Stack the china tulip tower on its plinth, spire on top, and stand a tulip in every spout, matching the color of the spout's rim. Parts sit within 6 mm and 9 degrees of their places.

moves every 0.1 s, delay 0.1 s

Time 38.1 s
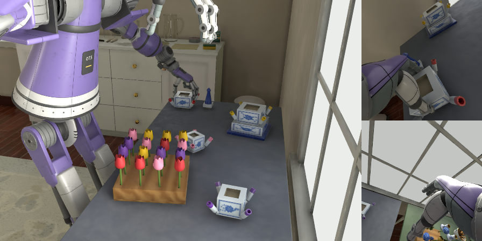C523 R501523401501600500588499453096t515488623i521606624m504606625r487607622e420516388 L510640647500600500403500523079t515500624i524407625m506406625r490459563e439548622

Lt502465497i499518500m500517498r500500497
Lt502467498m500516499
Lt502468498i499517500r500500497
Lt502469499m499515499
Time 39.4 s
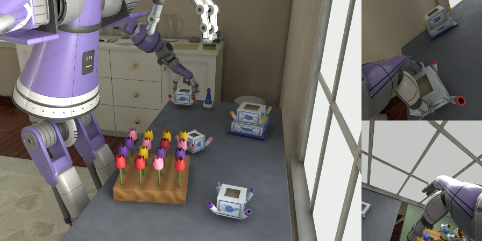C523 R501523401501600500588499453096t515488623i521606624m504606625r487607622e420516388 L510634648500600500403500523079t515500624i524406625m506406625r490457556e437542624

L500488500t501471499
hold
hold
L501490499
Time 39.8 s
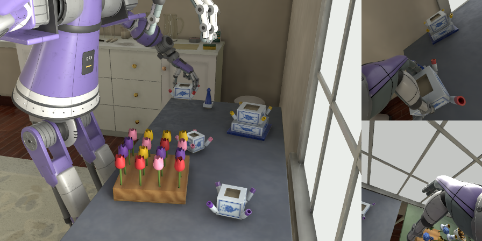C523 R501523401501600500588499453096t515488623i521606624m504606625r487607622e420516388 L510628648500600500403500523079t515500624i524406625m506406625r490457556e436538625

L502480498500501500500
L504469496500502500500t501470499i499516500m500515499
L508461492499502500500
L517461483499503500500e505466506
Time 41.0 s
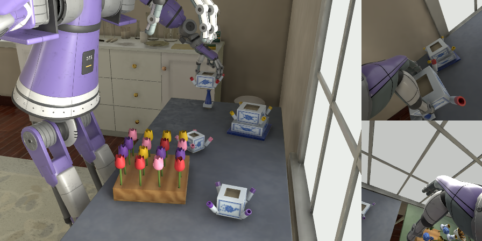C523 R501523401501600500588499453096t515488623i521606624m504606625r487607622e420516389 L537606620500600500406500533079t515500624i524407625m507406625r490457556e457513629

L539496462500503500500
L537497462499503500500
L538497461499503499500
L538497463500502499500
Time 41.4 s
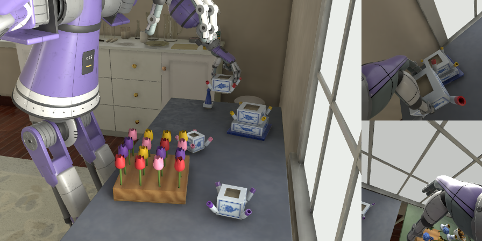C523 R501523401501600500588499453096t515488623i521606624m504606625r487607622e420516389 L554606604500600500407500537079t516501624i524407625m506406625r490457556e477509625

L539496463500502500500
L536496465500502500500
L533497467500502499500
L526502475500502499500
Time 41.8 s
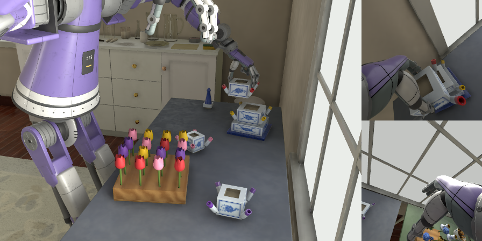C523 R501523401501600500588499453096t515488623i521606624m504606625r487607622e420516389 L569605588499600500408499540079t516501624i524407625m506406625r490457556e490516620

L519508482
L511513490
L505514495
L501509499t500472499i499515501m500513499
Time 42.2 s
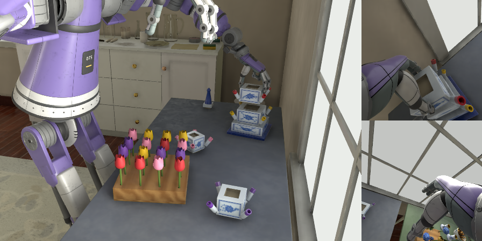C523 R501523401501600500588499453096t515488623i521606624m504606625r487607622e420516389 L578609580500600500409500542079t516501624i524407625m506406625r490457556e497523616

hold
hold
Lt501470499m500514499
L500499500t501469499i499516501m500515499
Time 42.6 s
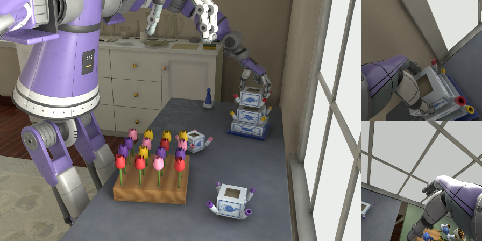C523 R501523401501600500588499453096t515488623i521606624m504606625r487607622e420516389 L578611579500600500409500542079t515501624i524407625m506406625r490457556e498524615

L500501500500501500500t501468498i499517500
L500503500
L500503500501501500500t501466498m499516498
L500503499
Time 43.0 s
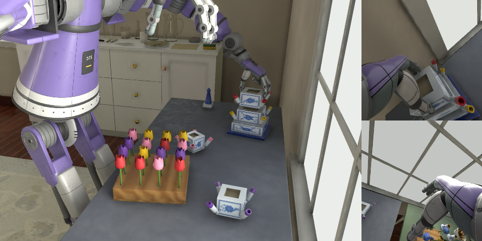C523 R501523401501600500588499453096t515488623i521606624m504606625r487607622e420516389 L578612580500600500410500543079t515500624i524407625m506406625r490457556e498525615

L500503499t501468498
L500504500
L500504501t501469499m500515499
L500503500
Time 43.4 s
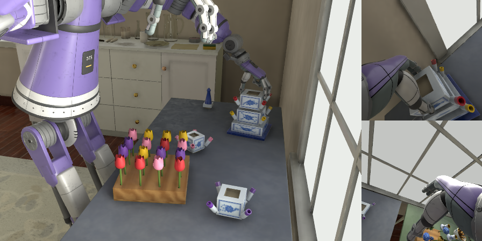C523 R501523401501600500588499453096t515488623i521606624m504606625r487607622e420516389 L578615579500600500410500543079t515500624i524407625m506407625r490457556e499526614

L500503500
L500503500
Lt501467498
hold
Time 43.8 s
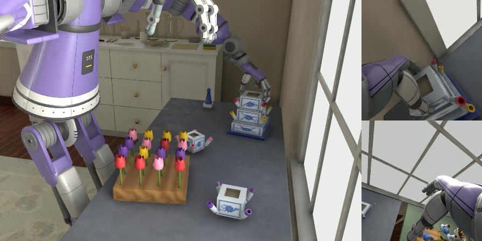C523 R501523401501600500588499453096t515488623i521606624m504606625r487607622e420516389 L578616579500600500410500543079t515501624i524407625m506407625r490457556e500527614

hold
L500499500t501468499
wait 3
L500500500t501473499i499514500m500512499
Lt500489501i500506501m500505500
Lt500501500i500499500m500499500
Lt500501500i500499500m500499500
Lt500501500i500498500m500498500
Lt500501500i500498500m500498500
Lt500504500i500495500m500495500
Lt500508499i499495500m500491500r500502505
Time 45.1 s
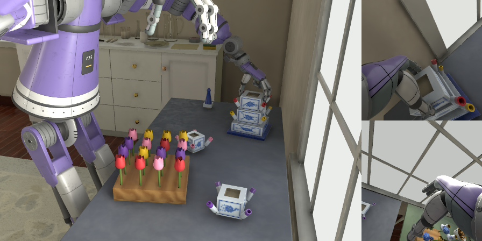C523 R501523401501600500588499453096t515488623i521606624m504606625r487607622e420516389 L578616579500600500410500543087t515505624i524402625m506403625r490457556e500527614

Lt500506499r500501505
Li500496500r500500506
Lr500501506
Li500498500
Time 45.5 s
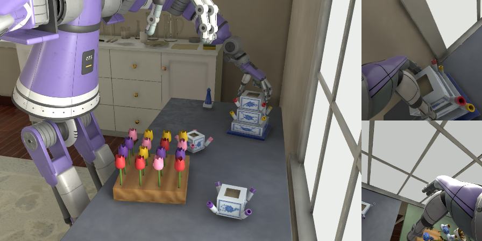C523 R501523401501600500588499453096t515488623i521606624m504606625r487607622e420516389 L578616579500600500410500543096t515511623i524397625m506395625r490458562e500527614

hold
Lr500500501
hold
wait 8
L500494500
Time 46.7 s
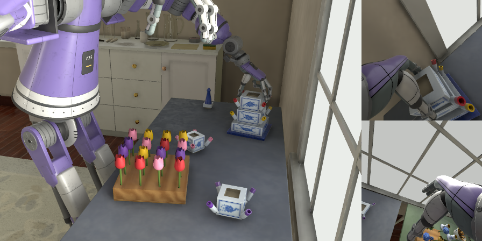C523 R501523401501600500588499453096t515488623i521606624m504606625r487607622e420516389 L578616579500600500410500543096t515511623i524397625m506395625r490460566e500527614

L499486500
L498474495
L497466488t500495501i500501500m500502500
L493474473500499500500t500493501i500504500m500505500
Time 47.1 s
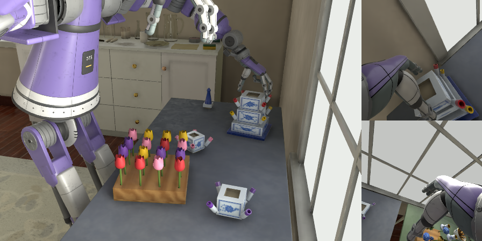C523 R501523401501600500588499453096t515488623i521606624m504606625r487607622e420516389 L578608578500600500410500543096t515511623i523397625m506395625r490460566e498524615

L488490457i500503500m500505500
L485500448500499500500m500505500
L485502446500498500500i501497498
L485503448i501496498
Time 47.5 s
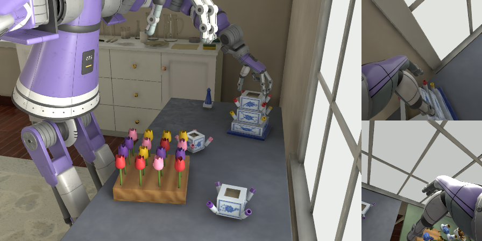C523 R501523401501600500588500453096t515488623i521606624m504606625r487607622e420516389 L572604560500600501409500542086t515504624i523405627m506401625r490460566e498523615

L484504446499499500500t500499500i501492498
L485505446499499500500t500494501i500494498m500503500r500500499
L485506448500498500500t500501500i500496498m500501500r500500501
L485508448i500501499e521522474
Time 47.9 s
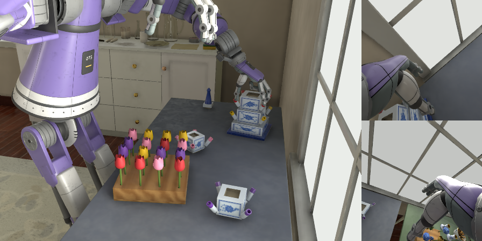C523 R501523401501600500588499453096t515488623i521606624m504606625r487607622e420516389 L566605537500600500408500540084t515501625i524400626m506403625r490460565e505531609

L485509448500499500500m500499500r500500501
L486510448500499500500t500501500i500502500m500499500
L485511447
L485511448500498500500
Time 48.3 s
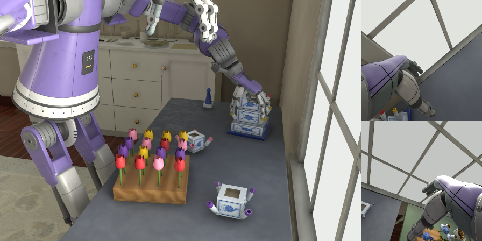C523 R501523401501600500588499453096t515488623i521606624m504606625r487607622e420516388 L559609515500600500407500538087t515504624i524402625m506403625r490460566e513541597

L485510449e513523458
L484511448500499500500e511521455
L485511448499499500500e508521454
L484512447e506521452
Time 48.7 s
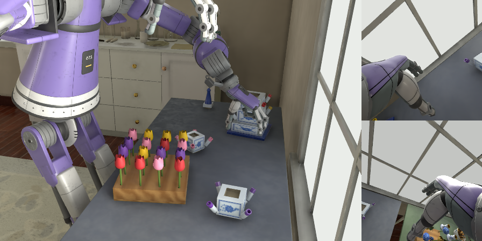C523 R501523401501600500588499453096t515488623i521606624m504606625r487607622e420515389 L552614493500600500407500536087t515504624i524402625m506403625r490460566e518552579

L485510448500499500500e503518451
L486509449e499516450
L485510447500498500500e496514448
L485511448e493512447
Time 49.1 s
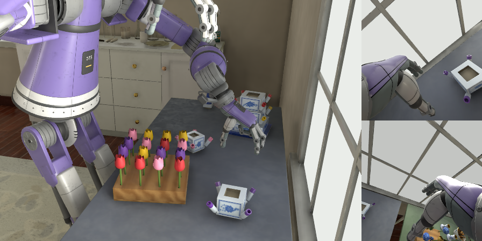C523 R501523401501600500588499453096t515488623i521606624m504606625r487607622e420516389 L546618471500600500406500534087t515504625i524402625m506403625r490460566e519560558

L485511448e490509448
L486514452499499499500e486507451
L488517460
L491519473500499500500
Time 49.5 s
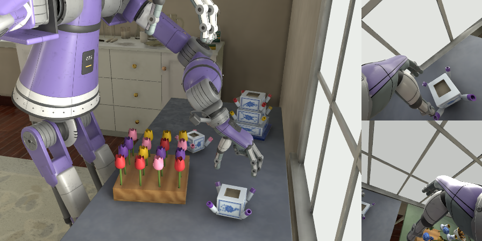C523 R501523401501600500588499453096t515488623i521606624m504606625r487607622e420516389 L540624450500600500405500532087t515504625i524402625m506403625r490460566e515564536

L496519487
L499512496
hold
hold
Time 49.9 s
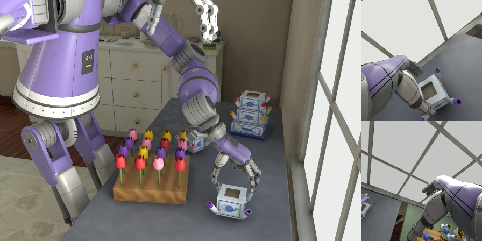C523 R501523401501600500588499453096t515488623i521606624m504606625r487607622e420516389 L538630444500600501405500532087t515504625i524402625m506403625r490460566e510566527

hold
L501506500
L501512500499500500500
L500518500
L500520500
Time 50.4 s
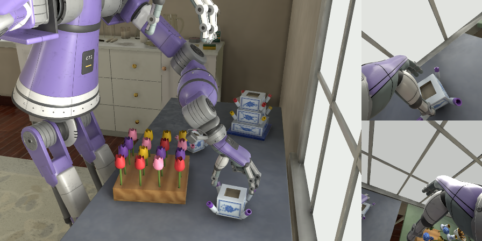C523 R501523401501600500588499453096t515488623i521606624m504606625r487607622e420515389 L538632444500600500405500532087t515504625i524402625m506403625r490460566e509567526

L500518500
L500513500
L500508500
hold
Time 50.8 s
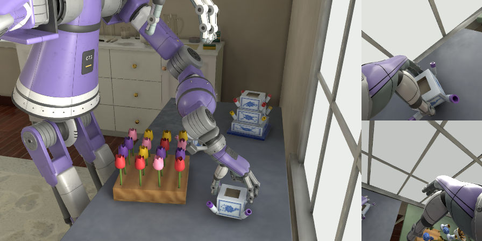C523 R501523401501600500588499453096t515488623i521606624m504606625r487607622e420515389 L538640444500600500405500532087t515504625i524402625m506403625r490460566e506569525

L500500500
Lt500498500i500503500m500503500
Lt500492500i500509500m500509500
Lt500489500i500512500m500512500
